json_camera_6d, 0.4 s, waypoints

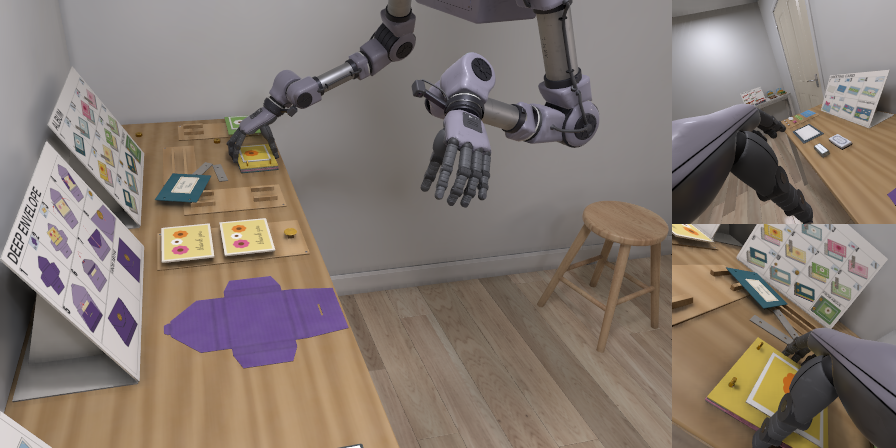R -232 -192 1775, -4 89 45, -95 10 -28, 96, tips 17 -15 122, 26 102 124, 5 102 123, -16 102 121, -42 110 98. L 160 -56 1001, -35 93 13, -13 -18 97, 96, tips 15 12 123, 26 -105 124, 5 -106 125, -16 -106 122, -40 -102 103. Base. Camera 752, 3 -86 -50
{"right": {"position": [-0.232, -0.192, 1.775], "rotation": [0.295, 0.442, -0.847, -0.954, 0.096, -0.282], "gripper": 0.096, "thumb": [0.017, -0.015, 0.122], "index": [0.026, 0.102, 0.124], "middle": [0.005, 0.102, 0.123], "ring": [-0.016, 0.102, 0.121], "little": [-0.042, 0.110, 0.098]}, "left": {"position": [0.160, -0.056, 1.001], "rotation": [-0.927, -0.328, -0.183, -0.129, -0.182, 0.975], "gripper": 0.096, "thumb": [0.015, 0.012, 0.123], "index": [0.026, -0.105, 0.124], "middle": [0.005, -0.106, 0.125], "ring": [-0.016, -0.106, 0.122], "little": [-0.040, -0.102, 0.103]}, "base": [0.000, 0.000, 0.000]}

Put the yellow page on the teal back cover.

{"right": {"position": [-0.232, -0.190, 1.776], "rotation": [0.292, 0.440, -0.850, -0.956, 0.093, -0.280], "gripper": 0.088, "thumb": [0.017, -0.013, 0.122], "index": [0.026, 0.101, 0.125], "middle": [0.005, 0.101, 0.124], "ring": [-0.016, 0.101, 0.122], "little": [-0.041, 0.110, 0.098]}, "left": {"position": [0.160, -0.056, 1.001], "rotation": [-0.927, -0.328, -0.184, -0.129, -0.182, 0.975], "gripper": 0.096, "thumb": [0.015, 0.012, 0.123], "index": [0.026, -0.105, 0.124], "middle": [0.005, -0.106, 0.125], "ring": [-0.016, -0.106, 0.122], "little": [-0.040, -0.102, 0.103]}, "base": [0.000, 0.000, 0.000]}
